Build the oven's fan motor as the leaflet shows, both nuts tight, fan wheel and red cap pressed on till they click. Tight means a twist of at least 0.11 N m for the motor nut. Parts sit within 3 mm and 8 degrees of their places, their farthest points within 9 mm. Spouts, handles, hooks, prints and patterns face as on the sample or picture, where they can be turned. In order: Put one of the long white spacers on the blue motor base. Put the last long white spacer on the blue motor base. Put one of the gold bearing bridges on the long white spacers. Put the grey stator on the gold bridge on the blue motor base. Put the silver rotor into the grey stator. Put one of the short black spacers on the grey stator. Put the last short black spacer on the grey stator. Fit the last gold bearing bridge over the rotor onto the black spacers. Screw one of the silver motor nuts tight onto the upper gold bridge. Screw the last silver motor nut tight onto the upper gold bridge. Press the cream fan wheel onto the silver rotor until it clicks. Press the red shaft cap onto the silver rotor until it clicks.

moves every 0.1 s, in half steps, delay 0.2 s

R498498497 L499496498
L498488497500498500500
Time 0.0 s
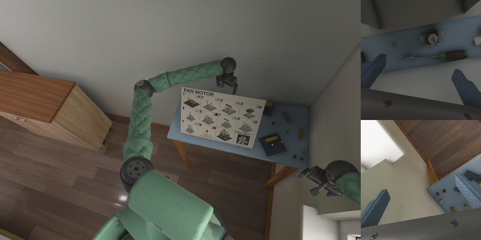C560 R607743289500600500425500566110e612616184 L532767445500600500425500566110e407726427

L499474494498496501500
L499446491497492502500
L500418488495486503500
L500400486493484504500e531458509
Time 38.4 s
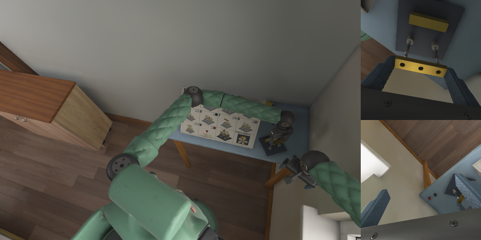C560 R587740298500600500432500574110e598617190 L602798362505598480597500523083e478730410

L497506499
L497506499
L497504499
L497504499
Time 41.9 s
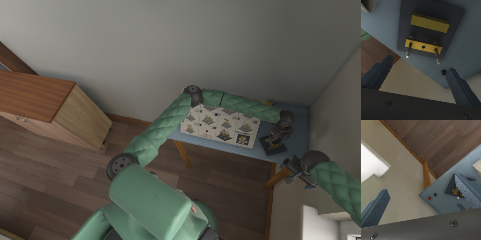C560 R587740298500600500432500574110e598617191 L600794362505598480597500524090e477727411

L423422504
L422424502
L419424502
L421426501
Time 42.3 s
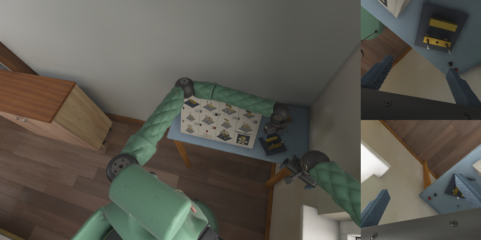C560 R587740298500600500432500574110e598617190 L587777362505598480597500524090e466718419

L422426502e445470525
L420424503e444466524
Re508506516 L419424502e444466521
L419424502e447468519
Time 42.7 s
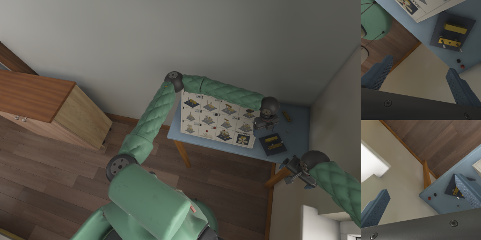C560 R587740298500600500432500574110e598617190 L571762363505598480597500524090e453711425

L421426501e445470518
L425424503
L427430503
L436440502
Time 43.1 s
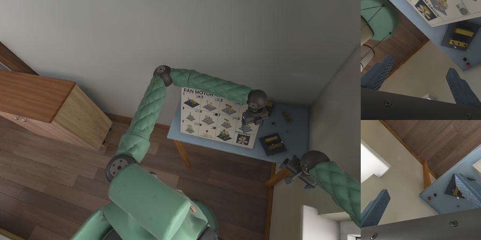C560 R587740298500600500432500574110e598618190 L555746364505598480597500524090e439703430

L450454500
L465466502
L478478500
L488488501
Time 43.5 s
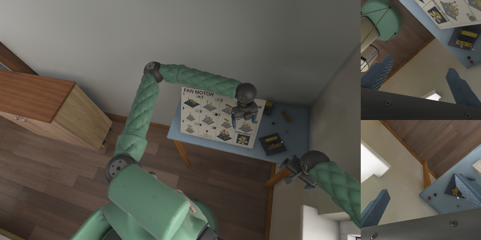C560 R587740298500600500432500574110e598618190 L542734364505598480597500524090e429698433

hold
hold
hold
hold
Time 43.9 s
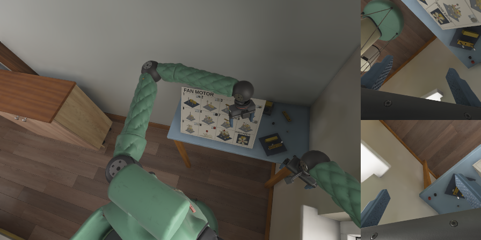C560 R588740298500600500432500574110e598618190 L540731364505598480597500524090e427697433

L494498499
hold
L496498498
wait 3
B500504504
B501514513
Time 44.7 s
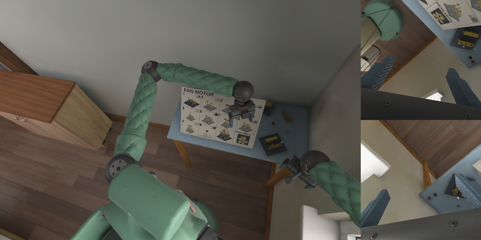C560 R587740298500600500432500574110e598618190 L540731364505598480597500524090e427697433

B502527524
B502538534
B503546542
B503551546
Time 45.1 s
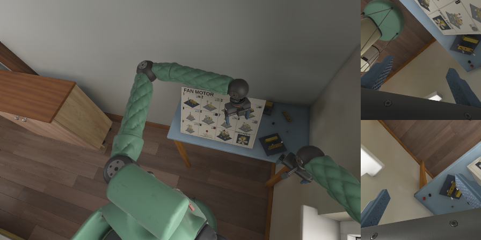C560 R583740306500600501430499571110e595617201 L533731370505598481596501527090e414697436

B503549544
B502540536
B502529527
B501514514
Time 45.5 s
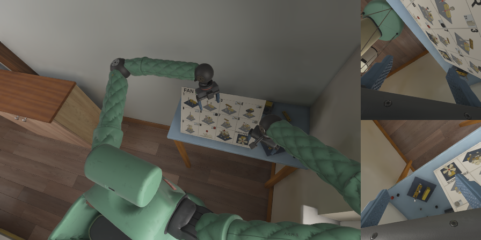C560 R556739340501600499421501562110e585617234 L498732398508598480592500539090e376697445

B502504510
B505502515
B509503526
B513506537
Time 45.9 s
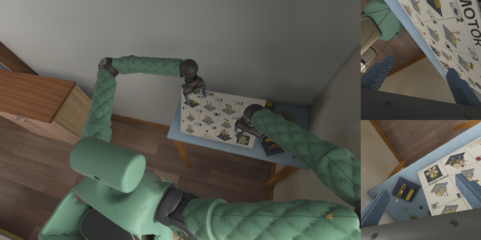C560 R547739350500600500418500557110e582619244 L486731404509598482590500544090e364696448

B517508548
B520510557
B522511565
B524513571
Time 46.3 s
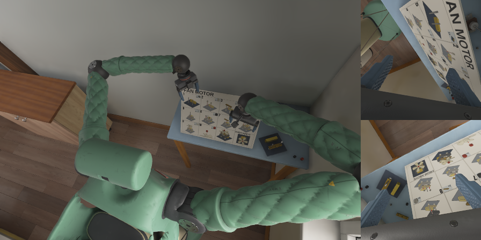C560 R539740369500600500413500549110e582617273 L473732417510598483585501553090e342697447

B525513577
B526513578
B527514582
B527515581
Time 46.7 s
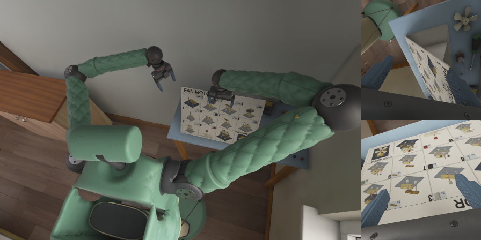C560 R515740404500600500405500530110e578618315 L441732438514598485572500569090e309696440

L488502503500500498500 B525513575
B524512570
L499494492 B521511563
B519510556
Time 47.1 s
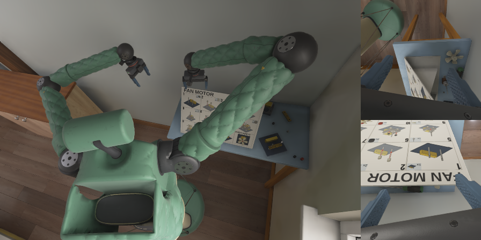C560 R480740437500600500400500507110e562617366 L400732452517598489554500584090e270697423

B515508545
B512506535
B507503522
B503501510
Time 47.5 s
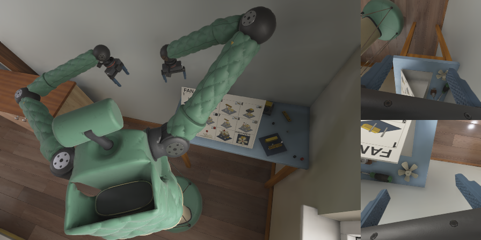C560 R451739454501600500400501490110e545618397 L370731455519598492540500592090e247696407

hold
hold
hold
hold
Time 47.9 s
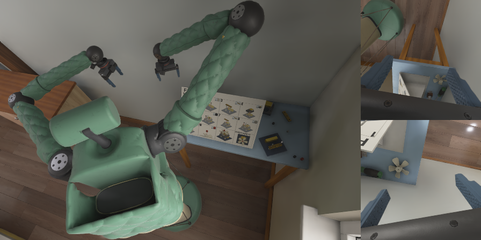C560 R444740458501600500401501486110e539618404 L362731456519598493536500593090e242697402

hold
hold
hold
hold
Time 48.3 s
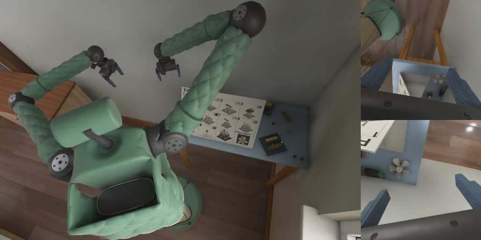C560 R445740457500600500401500486110e539618405 L363731456519598493536500593090e242697402

hold
E498500
E485499
L497498497 E459498
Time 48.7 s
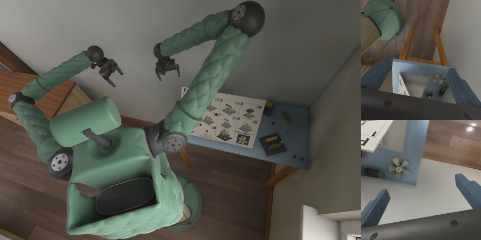C560 R445740458500600500401500486110e539618404 L363731456519598493536500593090e242697402

E425497
E392496
E368495
E355495
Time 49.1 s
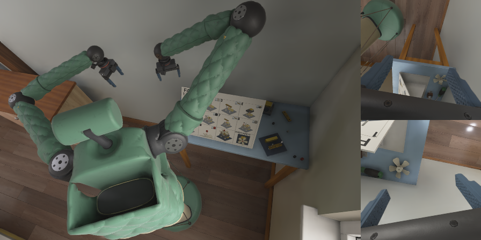C560 R445740457500600500401500486110e539618405 L363731456519598493536500593090e242697402

E357495
E372495
E398496
E435497
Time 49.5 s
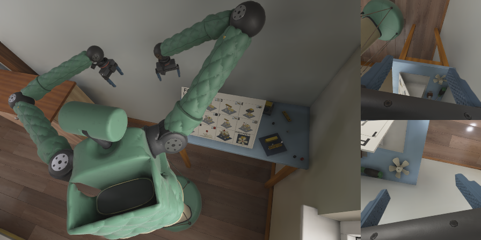C560 R445740458500600500401500486110e539618404 L363731456519598493536500593090e242697402

hold
hold
hold
hold
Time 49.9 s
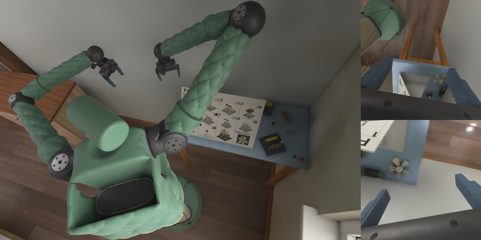C560 R445740457500600500401500486110e539618405 L363731456519598493536500593090e242697402

hold
hold
R512498495500502500485
R530500495
R560502494500506500500
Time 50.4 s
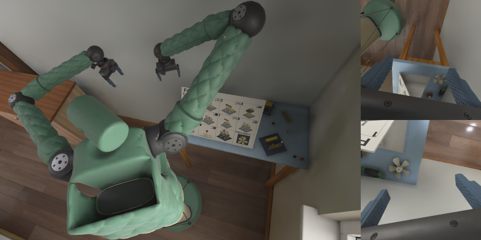C560 R445740457500600500401500487110e539618405 L363731456519598493536500593090e242697402

R587506492500510500500
R602508490500510500500
R607508491502510499500
R609506492502510499500e561542438
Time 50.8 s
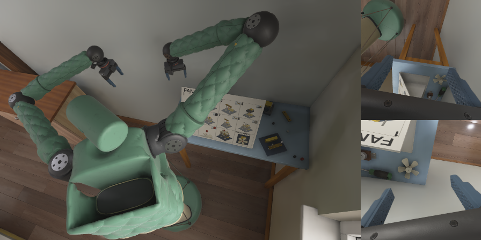C560 R459741457500600500400500492095e550624396 L363731456519598493536500593090e242697402

R609506492500510497500
R606506492500512497500
R607510491500512497500e534520438
R609514489499512498500e523508441
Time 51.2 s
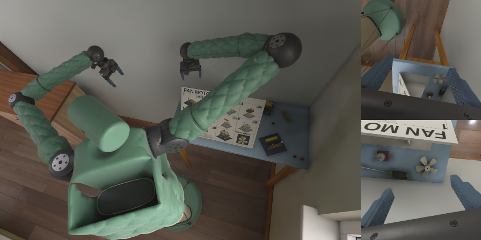C560 R482743456500600500400500499095e566634380 L363731456519598493536500593090e242697402

R607516488500510497500e513500450
R609522487500510497500e508496454
R605526485500510497500e504494465
R604532483500512497500e502496472
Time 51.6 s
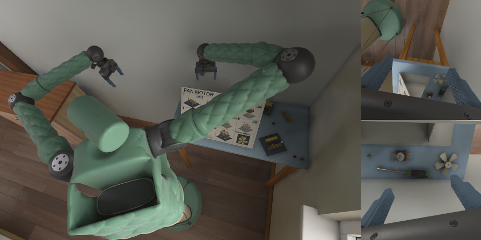C560 R504747454500600500400500507095e572636364 L363731456519598493536500593090e242697402

R601534483500512497500e503500479
R598542480500510500500e506504485
R595542480500510500500e506506492
R593548477500510497500 L497498497
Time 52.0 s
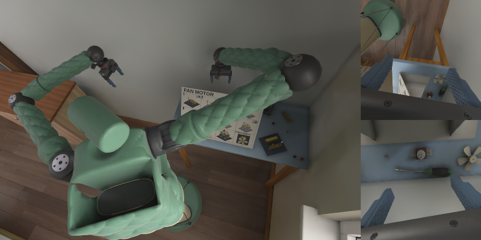C560 R526755451500600500401500515095e572633354 L363731456519598493536500593090e242697402

R590550476500512497500
R589550475500512500500
R590552476500510500500
R593554477502510499500
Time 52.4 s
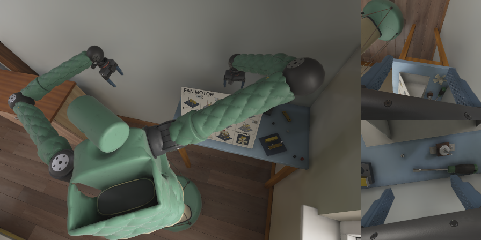C560 R546766447500600500403500523095e573633350 L363731456519598493536500593090e242697402

R588552478500510497500
R589552475499510498500
R587550476500510500500
R590552476502512499500
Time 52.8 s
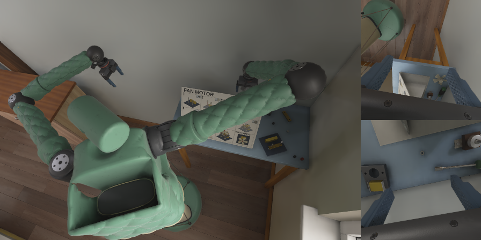C560 R565778443500600500405500530095e575637348 L363731456519598493536500593090e242697402

R590552476502512499500
R590552476500510497500
R587552476499510498500
R583556477500510500500
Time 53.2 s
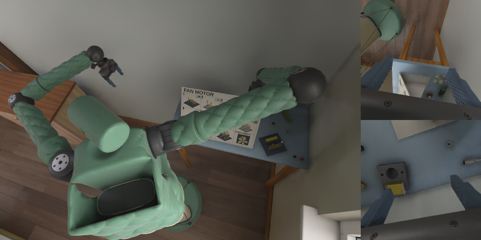C560 R585790438500600500407499538095e579643349 L363731456519598493536500593090e241697402

R573558481502510499500
R551560486502508499500
R526556491500508500500
R509542495
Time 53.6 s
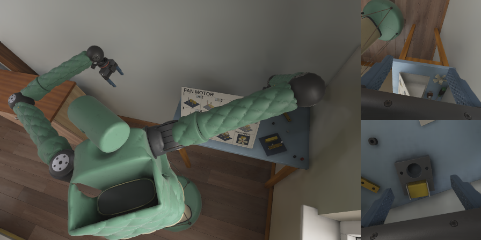C560 R602803434500600500410500544095e582652350 L363731456519598493536500593090e241697402

R499526496
R499508498500500497500
R497500497
hold
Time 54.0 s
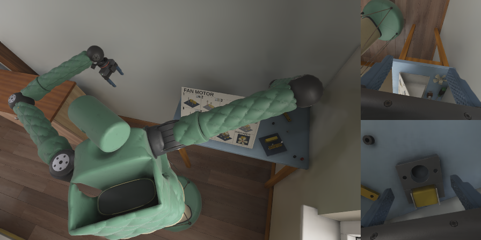C560 R604812434499600500412500547095e584659354 L363732456519598493536500593090e241697401

hold
hold
hold
R497494497
hold
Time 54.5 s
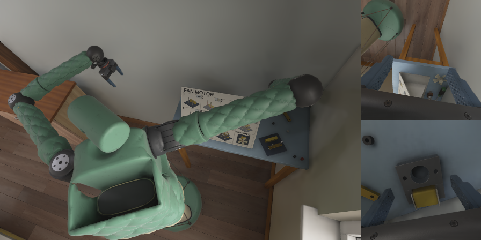C560 R604812434500600500412500547095e584659354 L363731456519598493536500593090e241697402

hold
hold
hold
R499510498
R499526498
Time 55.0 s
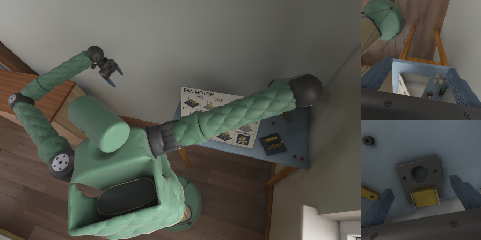C560 R604811434500600500412500547095e584659354 L363731456519598493536500593090e241697401

R499542498
R499546498
R499538498
R499522498
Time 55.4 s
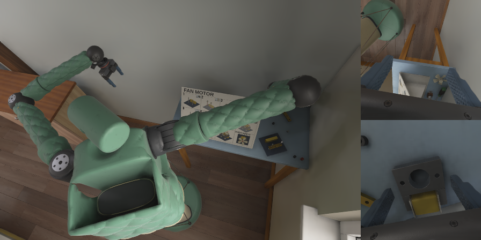C560 R604818434500600500412500547095e585662356 L363731456519598493536500593090e241697402

R497508497
hold
hold
R500496497500498500475
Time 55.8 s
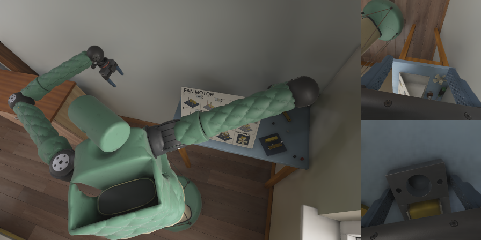C560 R604823434500600500412500547095e586667359 L363731456519598493536500593090e241697401

hold
hold
hold
hold
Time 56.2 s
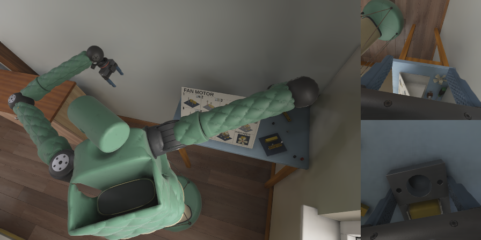C560 R604823434500600500411500546079e586667359 L363731456519598493536500593090e241697401

R497496497
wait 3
R497482497
R499466493500496500500
R499444477503488500500
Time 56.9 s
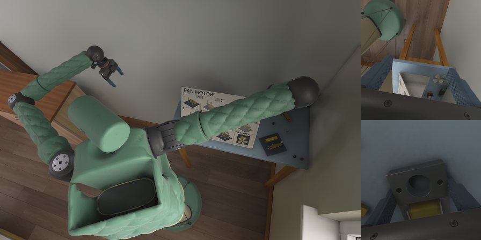C560 R604823434500600500411500546079e586667359 L363731456519598493536500593090e241697401

R497430456503480500500
R495432426502476499500
R494446406500474500500
R496458396500474500500
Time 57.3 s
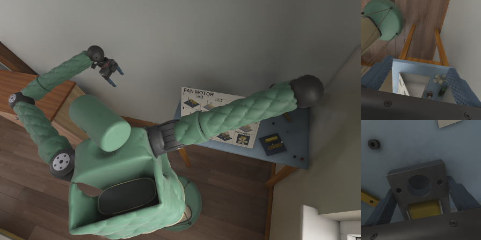C560 R604813428500600500407500536079e584659353 L363731456519598493536500593090e241697401

R496460396500474500500
R496460396500474500500
R496460396500474500500e479460447
R496460396500472500500e477462441
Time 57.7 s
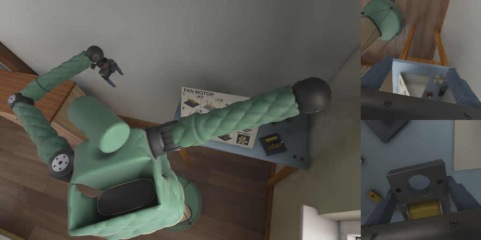C560 R602805407500600500402500518079e580646341 L363731456519598493536500593090e241697401

R495458395500472500500e476466431
R493458396500474500500e476472426
R493460399500474500500
R495466410502478499500
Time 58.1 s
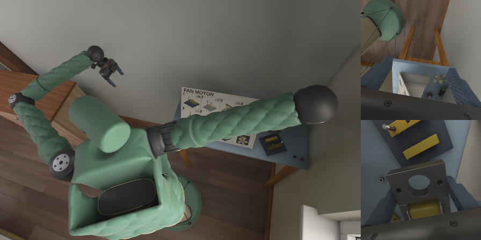C560 R602798385500600500400500498079e575636326 L363731456519598493536500593090e241697402

R496472424500480500500
R497492447500484500500
R497512466500488500500
R499520483500492500500
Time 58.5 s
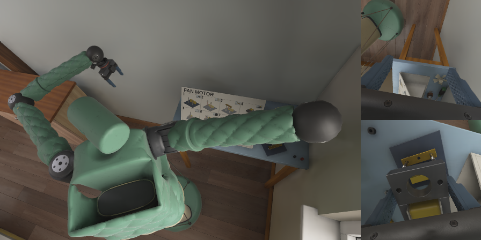C560 R601793368500600500402500482079e569631310 L363731456519598493536500593090e241697402

R499516496
R499506498
hold
hold
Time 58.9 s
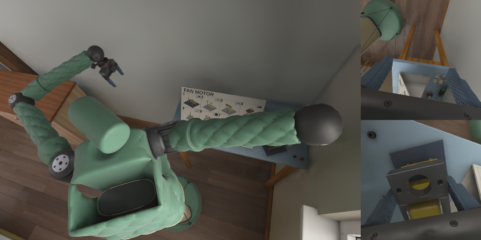C560 R601798365500600500403500477079e570633309 L363732456519598493536500593090e242697402

R496492495
hold
hold
hold
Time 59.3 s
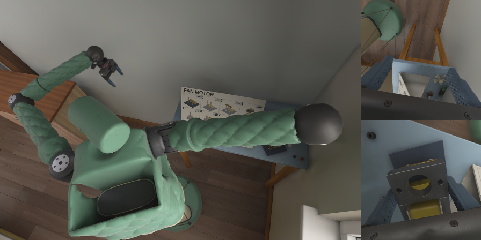C560 R601798365500600500403500477079e570633309 L363731456519598493536500593090e241697402

hold
R499494498
hold
hold
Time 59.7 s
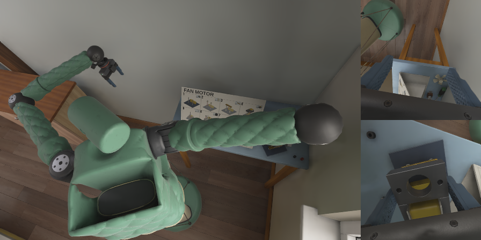C560 R601798365500600500403500477079e570633309 L363732456519598493536500593090e242697402

hold
R499496496503498500500
R499500496503496500500
R499502496
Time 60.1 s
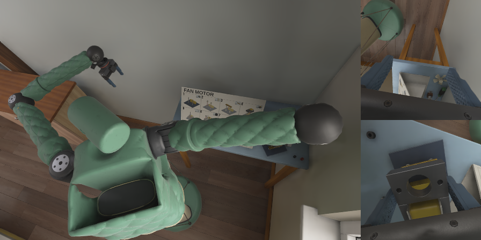C560 R601798365500600500403500477079e570633309 L363731456519598493536500593090e241697402

R497502497500498500500
R497502497
R497502497
R497502497
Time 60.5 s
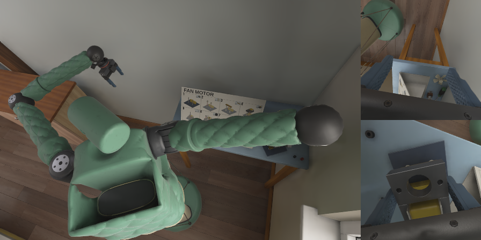C560 R601800365500600500403500475079e571635309 L363731456519598493536500593090e242697402

R497500497
R497500497
R497500497
hold
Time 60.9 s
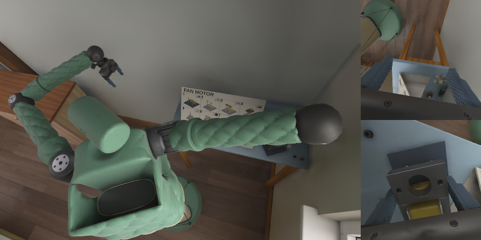C560 R601802365500600500403500475079e572636310 L363731456519598493536500593090e241697402

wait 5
R497492497
hold
hold
hold
R497502497
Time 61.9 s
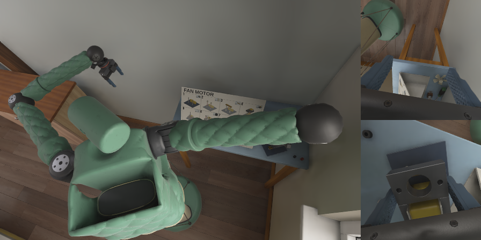C560 R601802365500600500403500475079e572636311 L363731456519598493536500593090e241697402

R497512497
R497526497
R500534497
R500532497
R497524497
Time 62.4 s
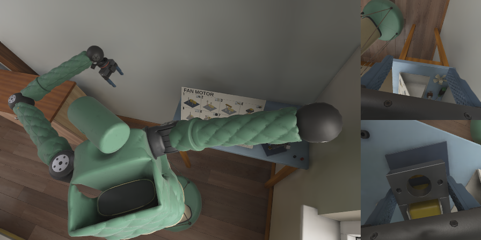C560 R601806365500600500403500475079e574638313 L363731456519598493536500593090e241697402

R497514497
R497508497500500500510
R497500497500500500506
hold
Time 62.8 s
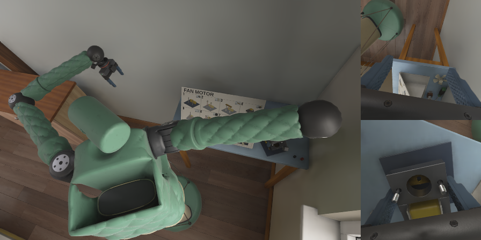C560 R601813365500600500403500475079e577643317 L363731456519598493536500593090e241697402

hold
hold
hold
hold
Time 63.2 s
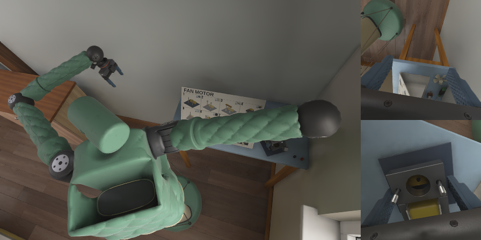C560 R601813364500600500403500475085e577643318 L363731456519598493536500593090e241697402

hold
R499498498
hold
hold
